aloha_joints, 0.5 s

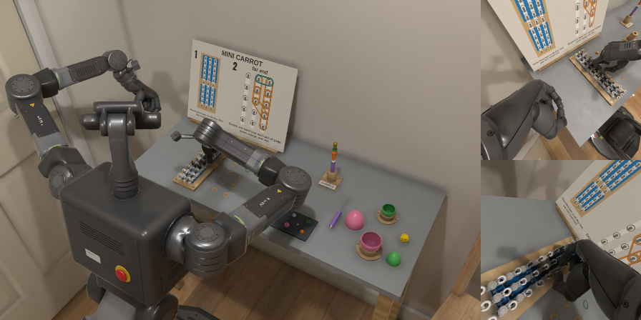R joints 89 12 -78 102 51 -81 57, 492 90 34, -2 0 -100, 86 51 -2, 4, tips 18 32 107, 20 57 108, 6 45 63, -10 43 56, -22 42 51. L joints -31 118 39 91 135 -71 9, 467 323 134, -51 -35 -79, -86 30 42, 0, tips 17 -40 106, 20 -51 107, 6 -44 68, -10 -42 60, -22 -40 55. Torso joints 168. Base. Camera -419 -680 1132, 59 42 -69, 54 -84 -5
[-0.540, 2.054, 0.687, 1.581, 2.363, -1.236, 0.154, 0.00, 0.017, -0.040, 0.106, 0.020, -0.051, 0.107, 0.006, -0.044, 0.068, -0.010, -0.042, 0.060, -0.022, -0.040, 0.055, 1.551, 0.215, -1.363, 1.788, 0.884, -1.412, 0.989, 0.04, 0.018, 0.032, 0.107, 0.020, 0.057, 0.108, 0.006, 0.045, 0.063, -0.010, 0.043, 0.056, -0.022, 0.042, 0.051, 0.168, 0.000, 0.000, 0.000]

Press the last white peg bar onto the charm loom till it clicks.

[-0.539, 2.054, 0.686, 1.582, 2.363, -1.236, 0.154, 0.00, 0.017, -0.041, 0.105, 0.019, -0.049, 0.106, 0.006, -0.044, 0.068, -0.010, -0.042, 0.061, -0.021, -0.040, 0.054, 1.559, 0.212, -1.355, 1.787, 0.893, -1.421, 0.987, 0.07, 0.018, 0.031, 0.107, 0.018, 0.062, 0.108, 0.006, 0.045, 0.069, -0.010, 0.041, 0.063, -0.021, 0.039, 0.057, 0.168, 0.000, 0.000, 0.000]
